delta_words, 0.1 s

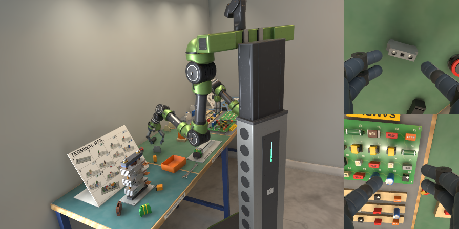R 303 620 1890, 0 100 -1, -36 -1 -93, 52, tips 0 -35 146, 12 34 147, -12 34 147. L -180 702 1601, 0 100 0, -100 0 6, 52, tips 0 35 146, 12 -34 147, -12 -34 147. Base. Camera 779, -3 31 95, 99 10 0

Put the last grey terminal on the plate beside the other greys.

R right 0 open 1t500500500i500500500m500500500 L right 1 down 21 ccw 1 close 9t500496499i500503500m500504499 B500500500
